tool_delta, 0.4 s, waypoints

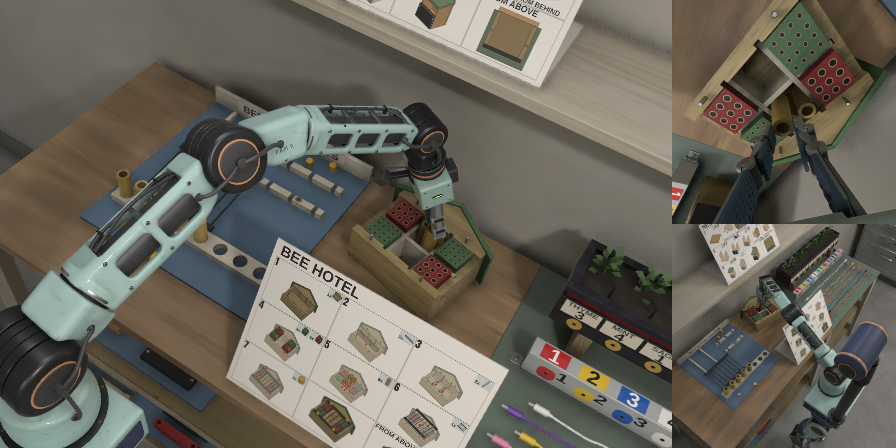R 295 1058 870, 28 95 9, -26 -1 96, 26. Base. Camera 1201, 7 78 63, 100 -9 0

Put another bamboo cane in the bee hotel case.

R510498531500500500491 B500500500
